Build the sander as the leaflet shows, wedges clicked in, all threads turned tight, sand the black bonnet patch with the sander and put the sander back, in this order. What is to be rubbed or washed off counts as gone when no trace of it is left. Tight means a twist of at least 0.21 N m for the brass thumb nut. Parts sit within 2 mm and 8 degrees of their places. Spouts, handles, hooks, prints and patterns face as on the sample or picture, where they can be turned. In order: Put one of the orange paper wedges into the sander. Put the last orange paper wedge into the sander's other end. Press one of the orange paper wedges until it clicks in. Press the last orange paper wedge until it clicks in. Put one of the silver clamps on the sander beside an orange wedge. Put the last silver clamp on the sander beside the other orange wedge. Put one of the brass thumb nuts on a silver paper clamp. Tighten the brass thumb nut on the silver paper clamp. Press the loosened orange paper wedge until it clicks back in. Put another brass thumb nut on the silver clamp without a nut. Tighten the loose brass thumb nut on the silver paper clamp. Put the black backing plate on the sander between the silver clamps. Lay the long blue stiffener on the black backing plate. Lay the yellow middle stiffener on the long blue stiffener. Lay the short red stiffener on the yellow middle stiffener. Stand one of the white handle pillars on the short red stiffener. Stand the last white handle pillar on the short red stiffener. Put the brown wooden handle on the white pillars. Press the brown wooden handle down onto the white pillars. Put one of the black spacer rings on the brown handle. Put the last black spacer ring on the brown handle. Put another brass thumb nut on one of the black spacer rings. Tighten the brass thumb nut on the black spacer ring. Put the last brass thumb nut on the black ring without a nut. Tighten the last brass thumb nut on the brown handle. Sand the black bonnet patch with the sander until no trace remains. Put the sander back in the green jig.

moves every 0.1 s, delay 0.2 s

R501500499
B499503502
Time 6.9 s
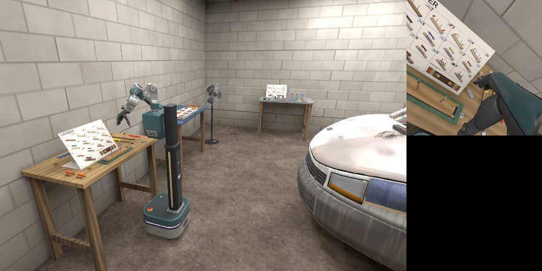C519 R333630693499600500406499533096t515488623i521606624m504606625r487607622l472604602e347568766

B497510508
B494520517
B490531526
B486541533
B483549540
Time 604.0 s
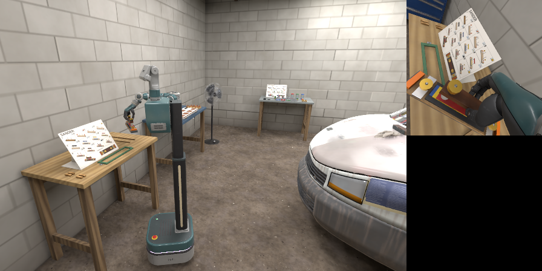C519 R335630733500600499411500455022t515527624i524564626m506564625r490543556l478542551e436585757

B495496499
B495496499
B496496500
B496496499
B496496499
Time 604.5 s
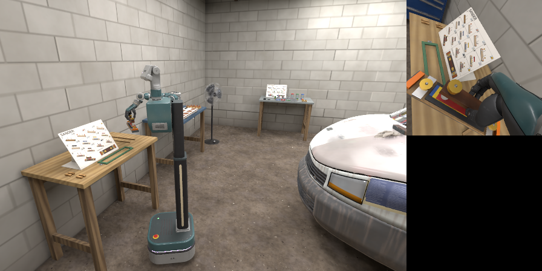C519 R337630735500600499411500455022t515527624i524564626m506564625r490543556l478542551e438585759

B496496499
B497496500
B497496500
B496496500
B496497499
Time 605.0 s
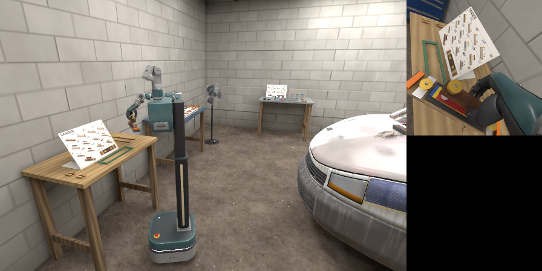C519 R339630738500600499411500455022t515527624i524564626m506564625r490543556l478542551e440585761

B496497499
B497497499
B497497500
B498497500
B498498500
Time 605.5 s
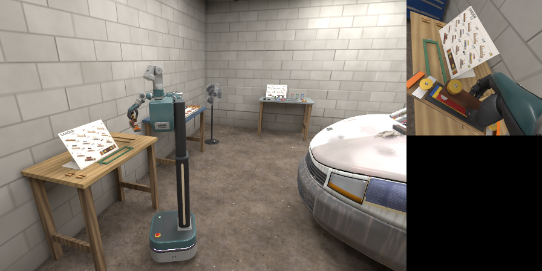C519 R341630740500600499411500455022t515527624i524564626m506564625r490543556l478542551e442585763

B498498499
B498498499
hold
B499499500
hold
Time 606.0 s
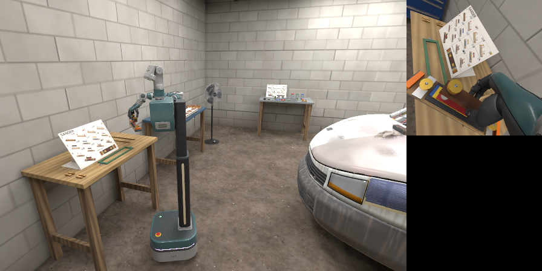C519 R342630741500600499410500455022t515527624i524564626m506564625r490543556l478542551e443585764

B499499500
hold
hold
B499499500
B498498500
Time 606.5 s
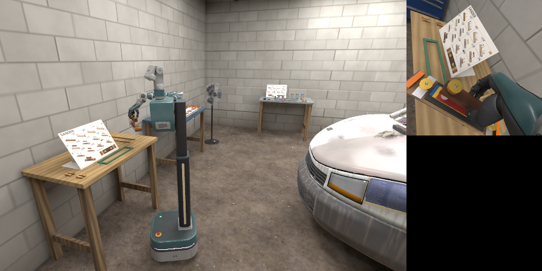C519 R342630742500600499410500455022t515527624i524564626m506564625r490543556l478542551e444585765

hold
hold
hold
B499499500
hold
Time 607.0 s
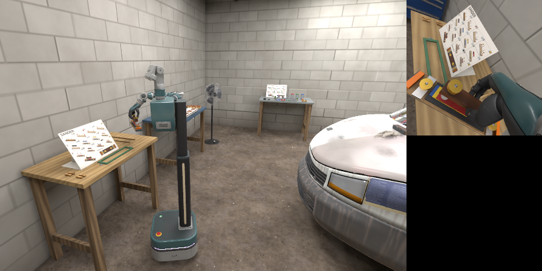C519 R343630742500600499410500455022t515527624i524564626m506564625r490543556l478542551e444585765

B498499500
B498499500
B498498499
B498497499
B498497499
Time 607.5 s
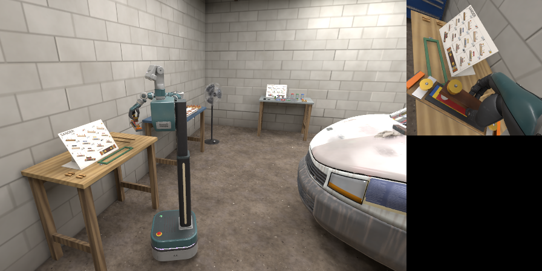C519 R343630743500600499410500455022t515527624i524564626m506564625r490543556l478542551e445585766

B497497500
B497498500
R501497498 B497497500
B497497500
B497496499
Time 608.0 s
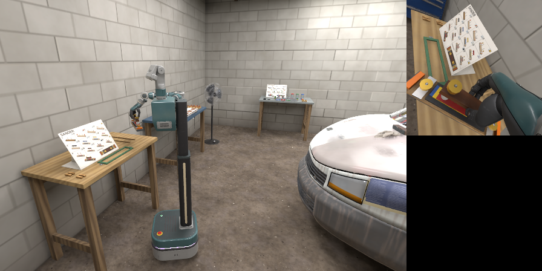C519 R345630745500600499410500456022t515527624i524564626m506564625r490543556l478542551e446585767

B497497499
B496496499
B496496500
B496496500
B496496499
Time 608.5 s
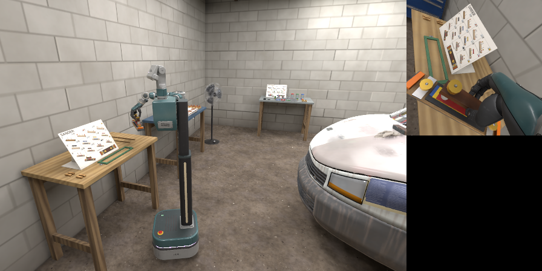C519 R346630747500600499410500456022t515527624i524564626m506564625r490543556l478542551e448585769

B496496499
B496496499
B496496500
B496496500
B496496500
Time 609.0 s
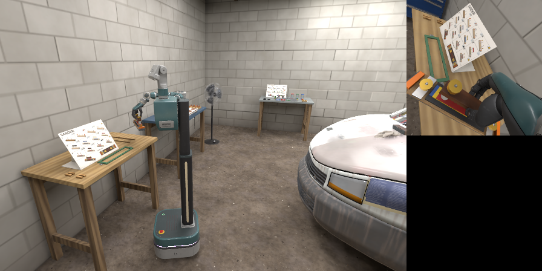C519 R348630749500600499410500456022t515527624i524564626m506564625r490543556l478542551e450585771

Rt502531488i497483494 B496496499
B495496499
B495496499
B496496499
B496496499
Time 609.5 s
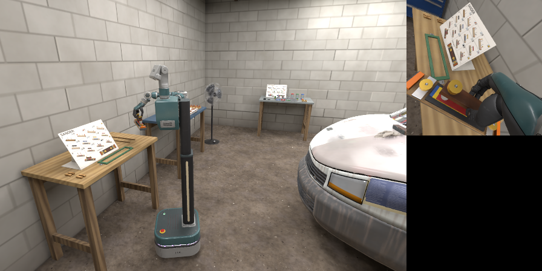C519 R350630751500600499410500456022t514527624i523564626m506564625r490543556l478542551e452585773

B496496500
B496496500
B497496500
B497497499
B497497499
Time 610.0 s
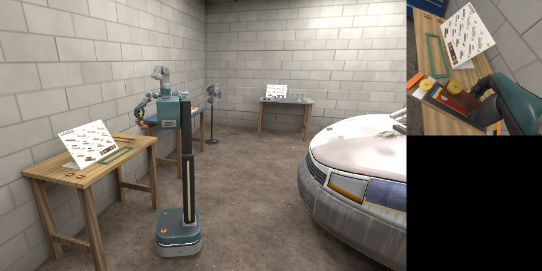C519 R352630754500600499410500456022t514527624i523564626m506564625r490543556l478542551e454585776

B497497499
B497497500
B497498500
B498498500
B498498499
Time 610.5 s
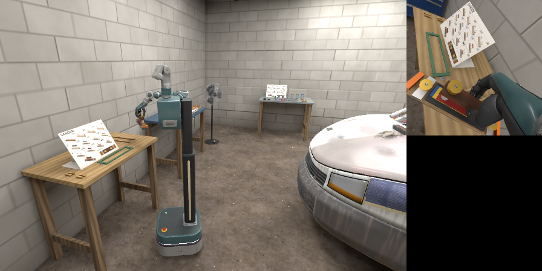C519 R354630755500600499410500457022t514527624i523564626m506564625r490543556l478542551e456585777

B498498500
hold
B499499500
B499499499
hold
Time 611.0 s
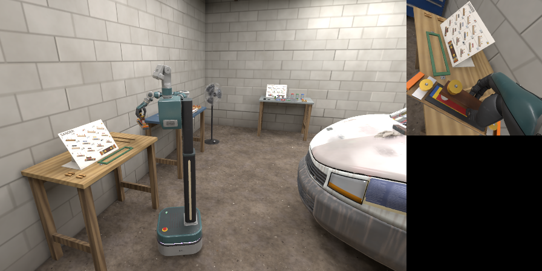C519 R355630756500600499410500457022t514527624i523564626m506564625r490543556l478542551e457585778

hold
B500499500
B498497500
B494494499
B489490499
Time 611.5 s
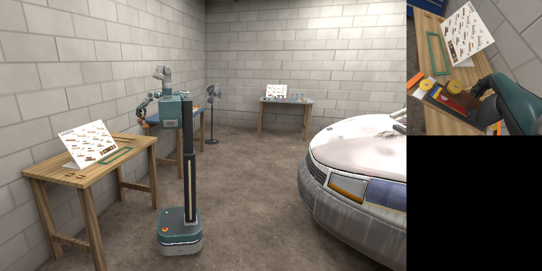C519 R355630757500600499410500457022t514527624i523564626m506564625r490543556l478542551e457585779

B485486498
B482482497
B478478496
B474474496
B471471496
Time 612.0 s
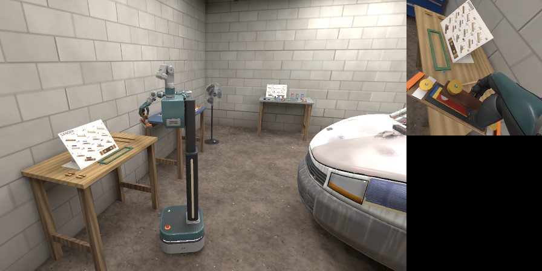C519 R362630764500600499410500457022t514527624i523564626m506564625r490543556l478542551e463585784

B468468495
B464465494
B461462494
B458459494
B456457493
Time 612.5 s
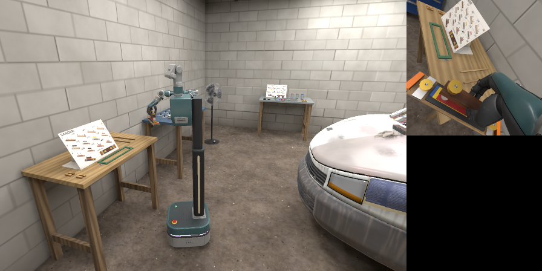C519 R378630783501600499409500459022t514527624i523564626m506564625r490543556l478542551e478585800

B454454493
B452453492
B450451492
Rt504531488m500484492 B448450492
B448448492
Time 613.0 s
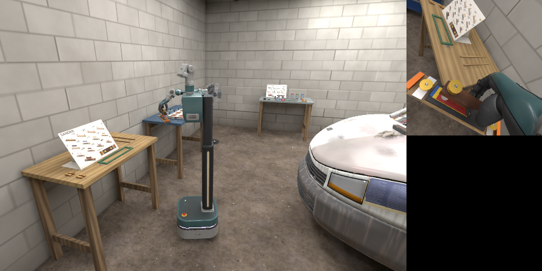C519 R401630809500600499408500461022t514527624i523564626m506564625r490543556l478542551e502585823

B447448492
B446447492
B446447492
B446447492
B447448491
